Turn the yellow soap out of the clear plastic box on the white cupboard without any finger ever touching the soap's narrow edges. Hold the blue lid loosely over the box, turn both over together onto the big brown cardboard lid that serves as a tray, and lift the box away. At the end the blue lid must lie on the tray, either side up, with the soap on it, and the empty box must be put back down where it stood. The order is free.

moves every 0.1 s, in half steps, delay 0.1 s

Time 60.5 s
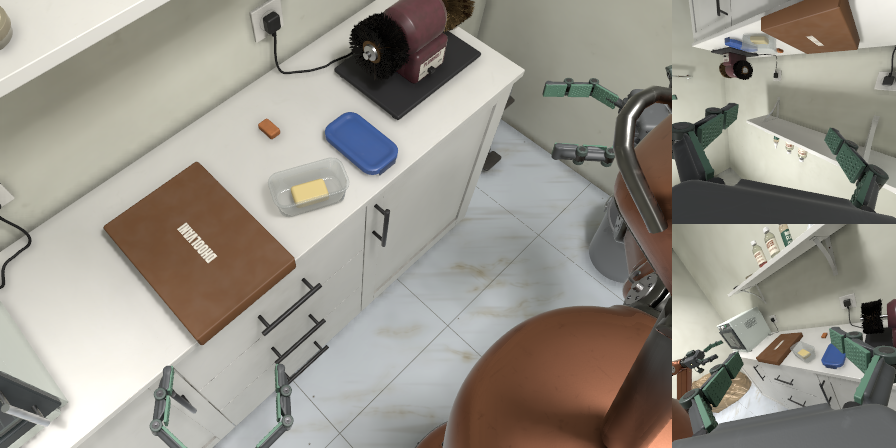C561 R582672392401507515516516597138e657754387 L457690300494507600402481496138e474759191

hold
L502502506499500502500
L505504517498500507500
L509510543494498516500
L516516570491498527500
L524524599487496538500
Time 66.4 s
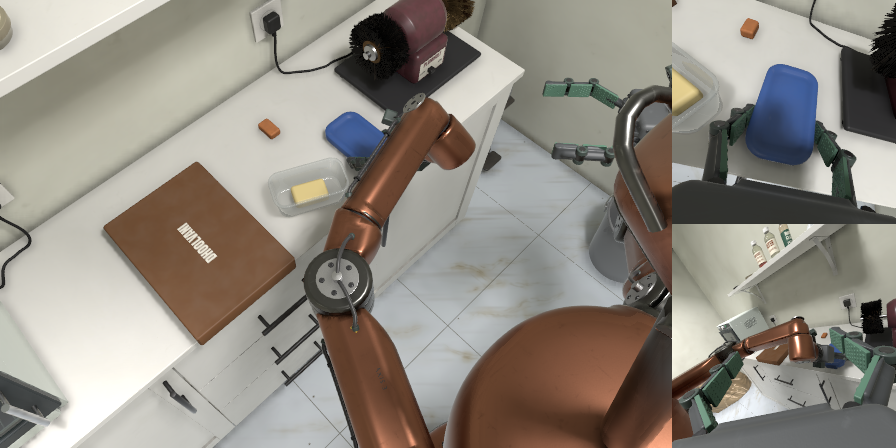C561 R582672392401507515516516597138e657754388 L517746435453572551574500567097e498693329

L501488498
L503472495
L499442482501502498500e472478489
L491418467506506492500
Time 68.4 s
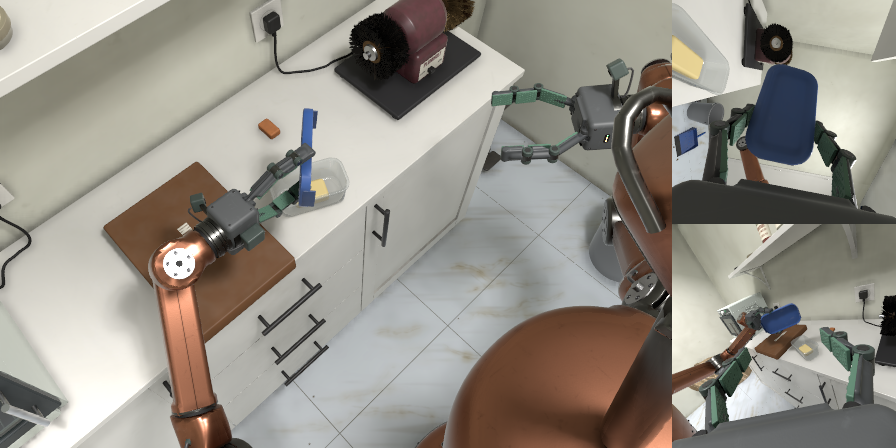C561 R565681396401514503505511599116e650756389 L481695384575503566506400497097e449739269

R415556530506486492500e450520499 L425450425484544424500
R414560533506488492500e452516500 L427452426480544425500
R412562535504488493500e452516500 L430454429476542426500
R410566536504486493500e451514501 L431458433470538425500
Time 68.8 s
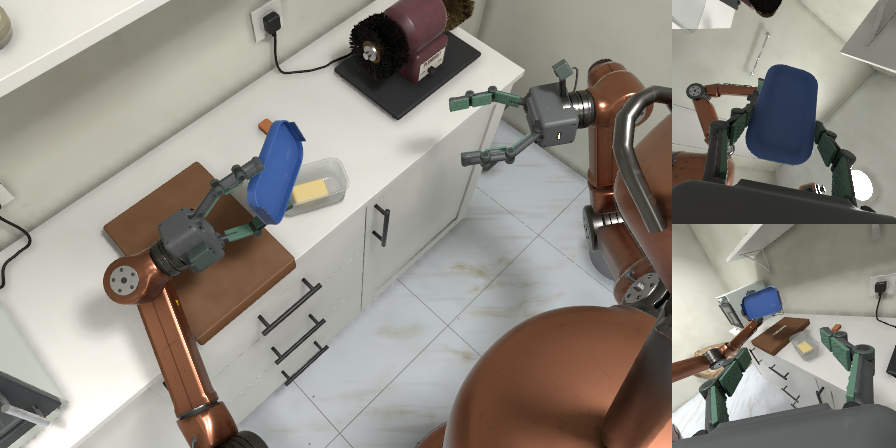C561 R548692402402520494496507600116e639760389 L466685369583467545458410512097e454744272

R408568536506486490500e449510501 L434460437466530424500
R408572536506486490500 L437464440462524425500
R406576537506484490500 L442468443459518424500
R404580537506484492500 L445474448457514422500
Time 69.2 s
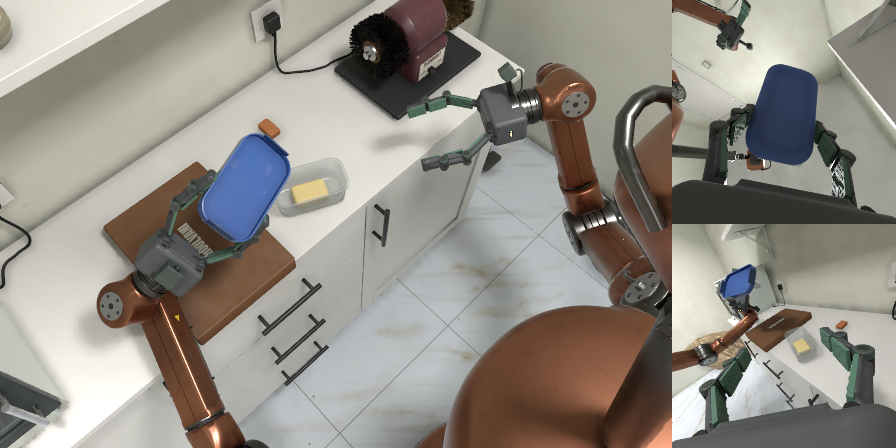C561 R534702408404524487488505599116e632761390 L456679360572443540431436535097e456750267

R402586536508482492500 L451482455456510425500
R401590532508480490500e434498507 L459488463460506432500
R410590526508480490500 L474498480468504450500
R422584518506484492500 L487510497479502468500
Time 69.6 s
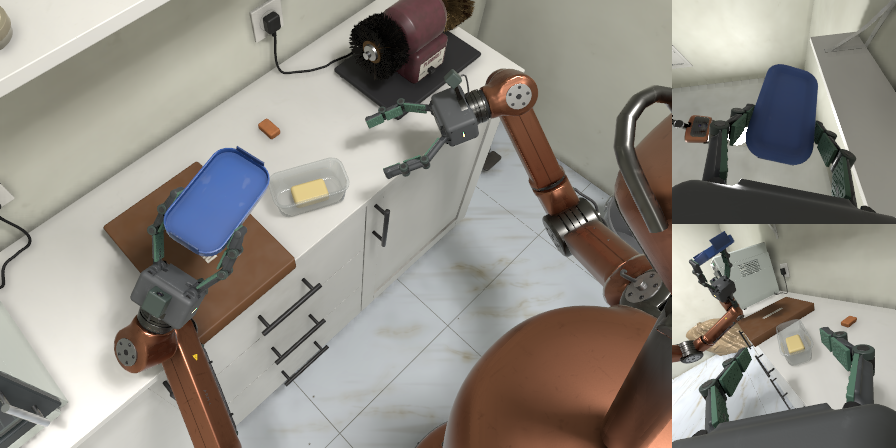C561 R516717414407530477476502597116e622761391 L447675351546429553416483551097e461762252

R445564510 L498514509490502484500
R466542503501498498500 L505514513
R485520500 L507510511499500498500
hold
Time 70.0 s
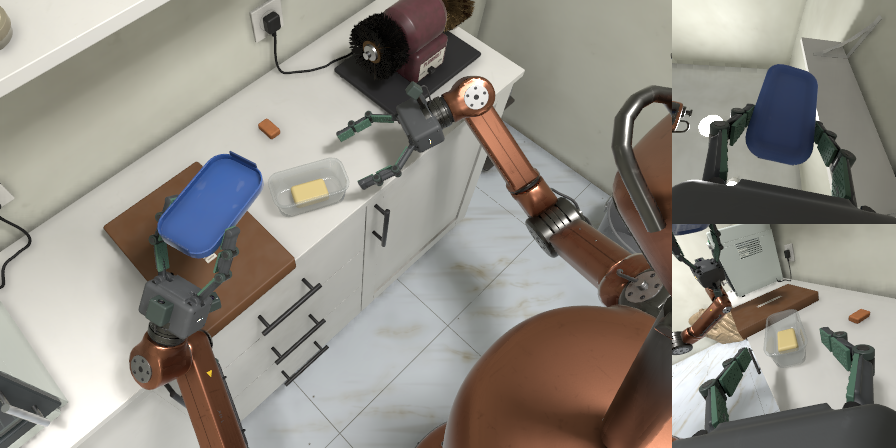C561 R505729416411534470469500595116e614761390 L446677352536428559415500553097e464766247

hold
hold
hold
hold
hold
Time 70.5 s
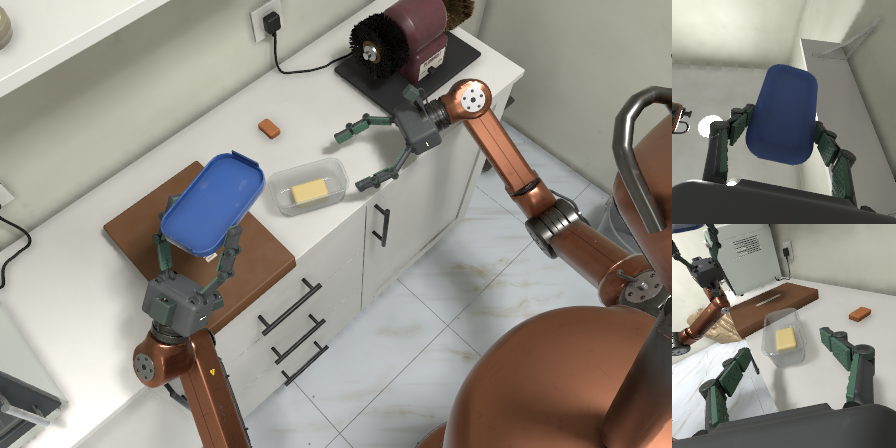C561 R504730416411534471469500595116e614762390 L446678353536428559415500553097e464766248

L502498499
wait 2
R495500497
R490504494
R479512489
R469518485500502500500
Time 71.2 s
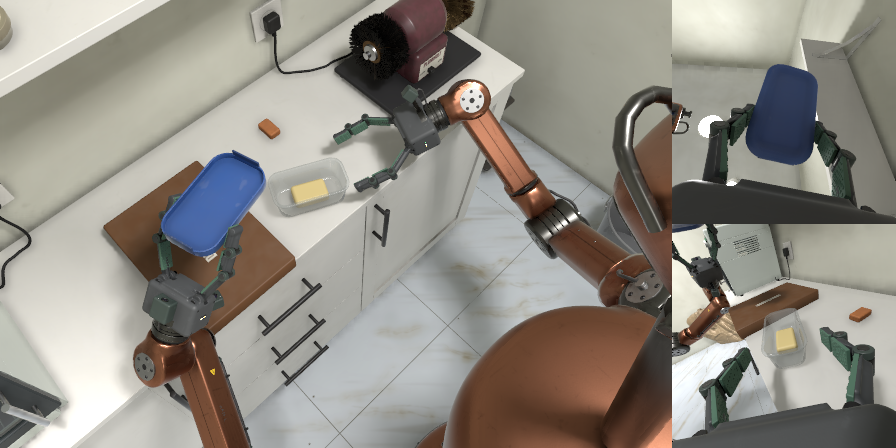C561 R503731415411534471469500595116e614762390 L447678353536428559415500553097e464766248

R458526482
R454530483e472516480
R454534483
R457532486
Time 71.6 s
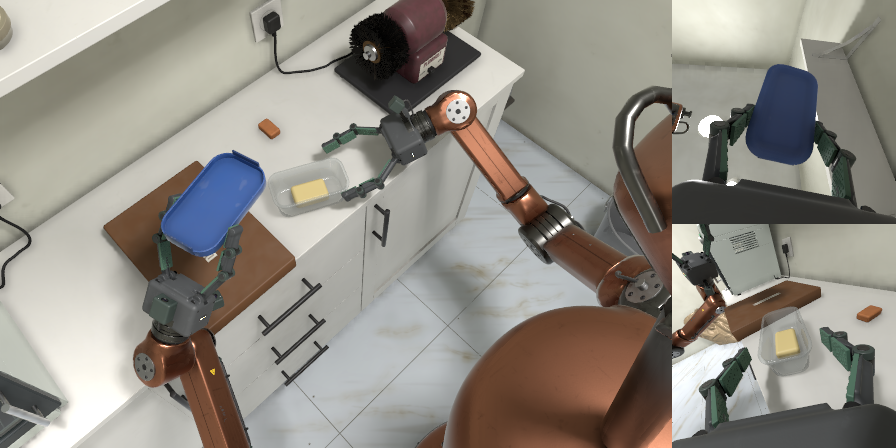C561 R495736412410534472470500595116e609764387 L447678353536428559415500553097e464766248

R466524488
R478516493500502500460
R488508495502502499460
R495502497500500500460
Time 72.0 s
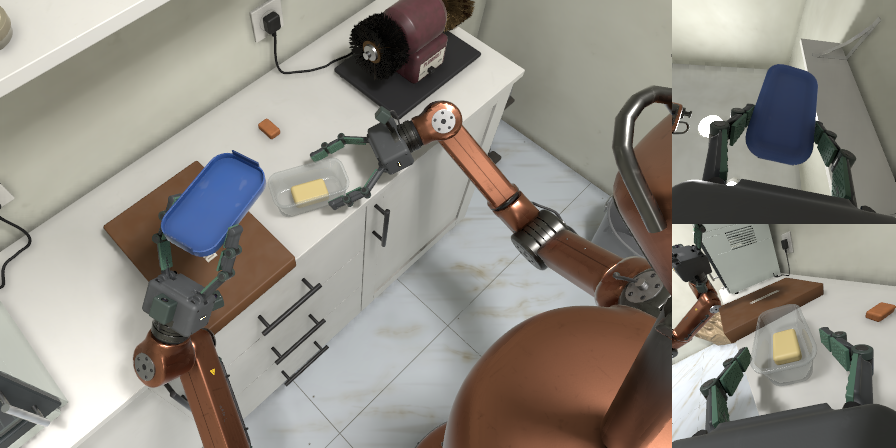C561 R491740411410534472470500595112e607765385 L447678353536428559415500553097e464766248

R499500498500500500463
hold
hold
hold
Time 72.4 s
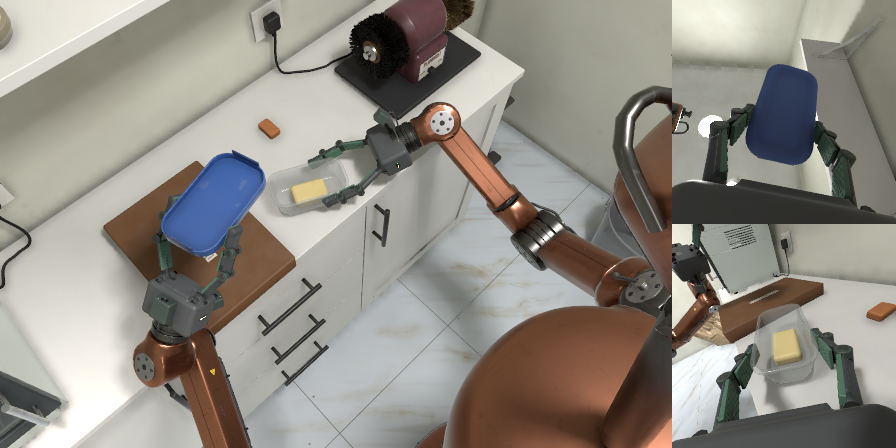C561 R490740411410534472470500596089e607765385 L447678353536428559415500553097e464766248

hold
R502498499
R500490500
R499478498
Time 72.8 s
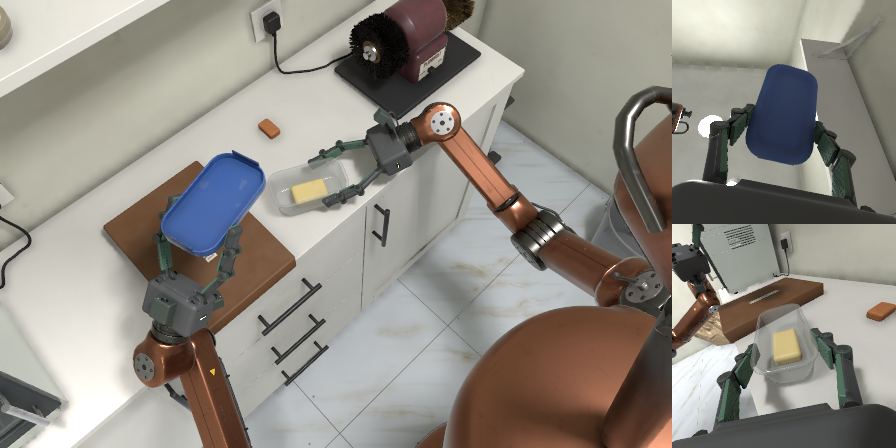C561 R490740411410534472471500596089e607765385 L447678353536428559415500553097e464766248

R493452489500498500500
R486430479501494502500
R471406462501482502500e446450533
R458396449500470500500e421432537
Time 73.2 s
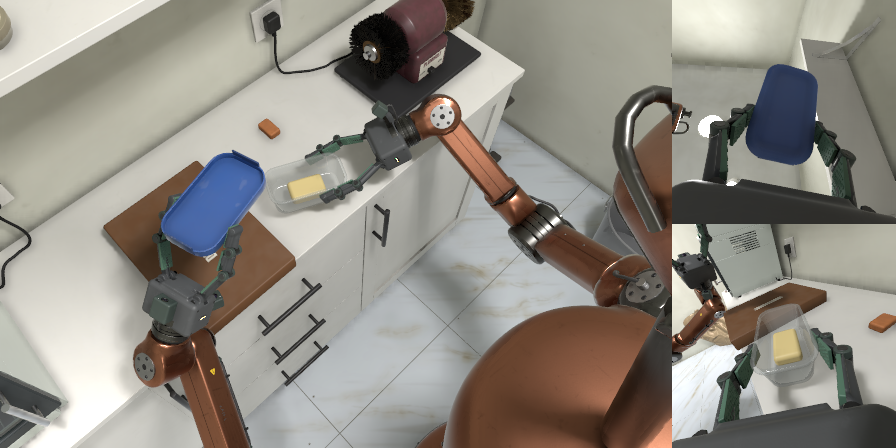C561 R489732408411534470469500595089e605762388 L447678353536428559415500553097e464766248

R439390431500456500500e392410537
R427390418500448500500e376396530
R419392403501442502500e366386516
R413396397501442502500e360378501
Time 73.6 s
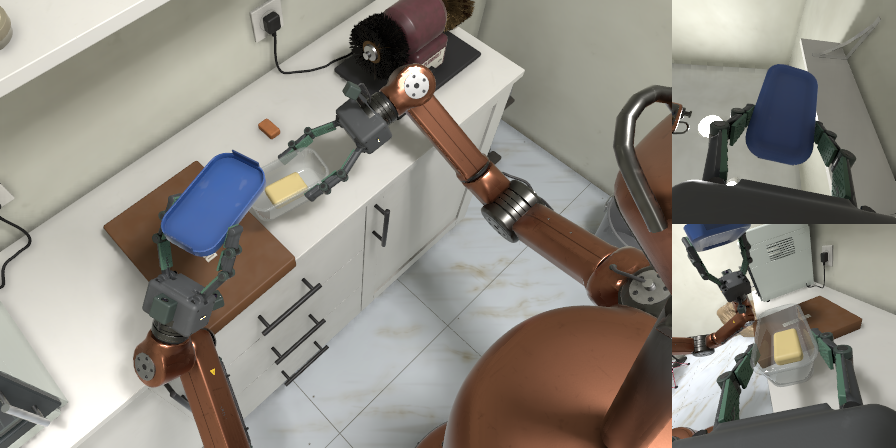C561 R477711394425534444441501581089e583743394 L447678353536428559415500552097e464766248

R410400391501444502500e360370485
R412406393501450502500e365364473
R422418400501462502500e391384462
R438434415501476502500e418414463
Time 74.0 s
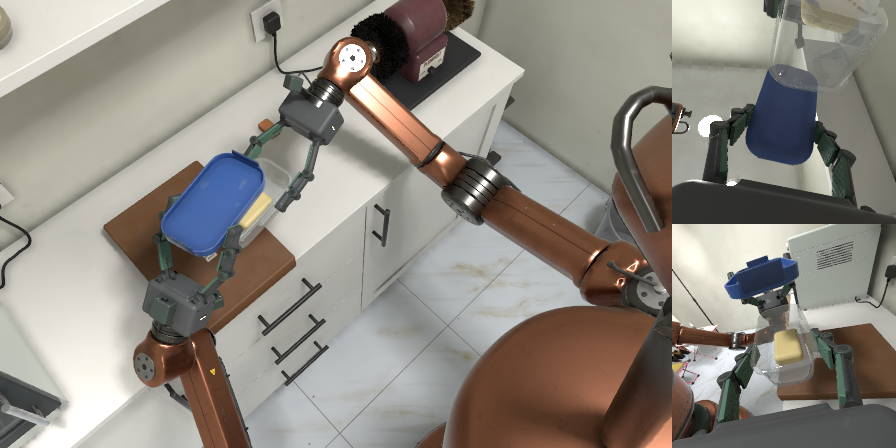C561 R463696378444534424419500559089e564726392 L447678353536428559415500552097e464766248

R459454438e450450474
R475472461500498500500e473476484
R489486482e488492495
R496492493
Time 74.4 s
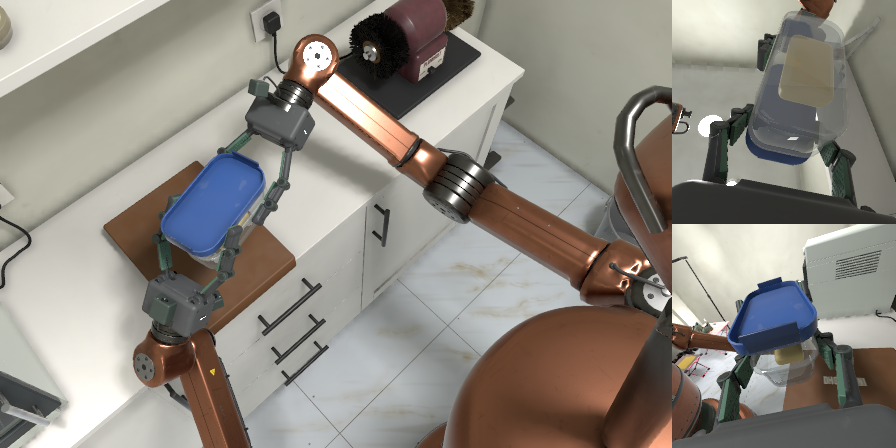C561 R455688367450535420415500553089e553713386 L447678353536428559415500553097e464766248

hold
hold
hold
R504498499497500497500 L500500500497502495500
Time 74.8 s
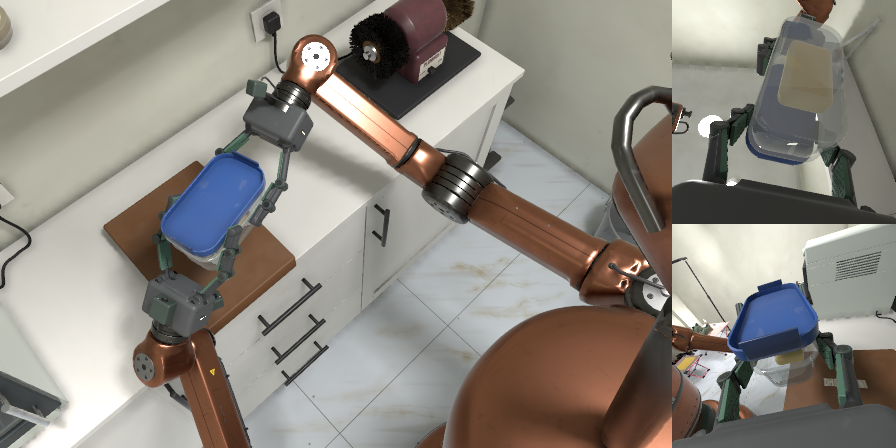C561 R455688367450534420415500553089e553713386 L447678353536428559415500553097e464766248

R504498499493502489500 L499502502493502489500
R504498499484504477500 L495508505486506477500
R505498497476508465500 L491510506479508466500
R505498497467512453500 L487514507467512451500
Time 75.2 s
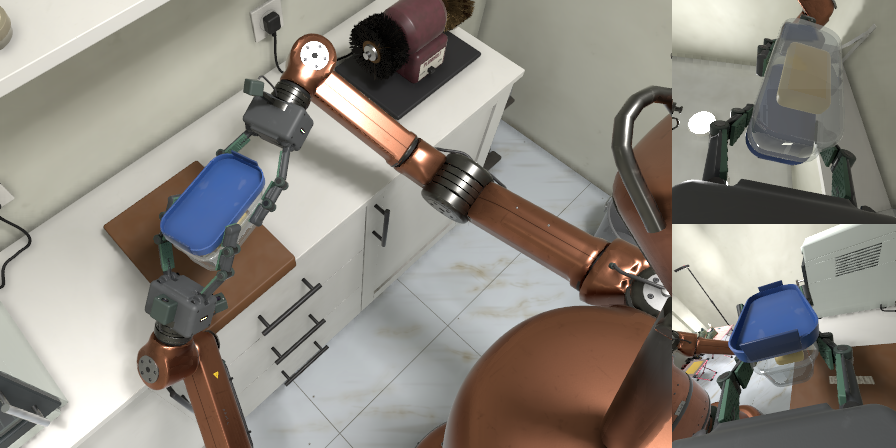C561 R456688367452534419417510554089e552713386 L446679353532428562417510554097e465767246

R507496494458514443500 L486514508458512443500
R508494492453514438500 L486512508452514436500
R506496492448514435500 L486512508448514435500
R504496493446514436500 L486512510445514434500
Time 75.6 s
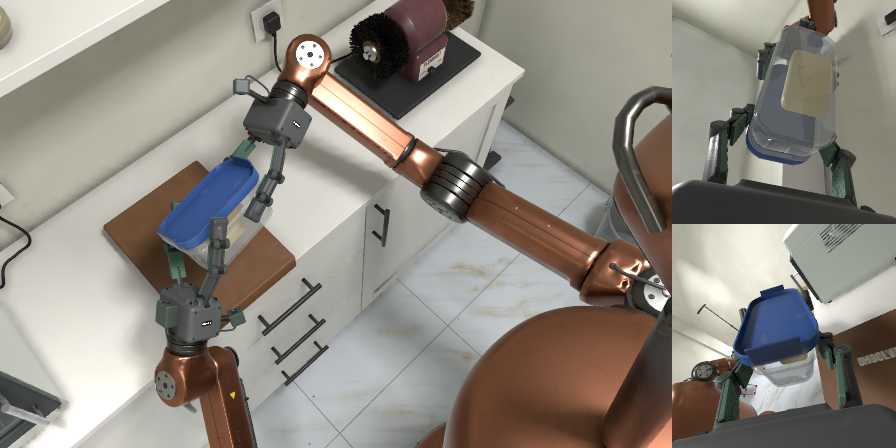C561 R457688366457528414435556551089e551712385 L443681355511440579435556552097e464766233

R503496495444512436500 L488512509444512436500
R503496495444510436500 L490514509442510437500
R503496497442508437500 L490516509443508439500e421354417
R501498498442506437500 L492518508441506439500e423330425
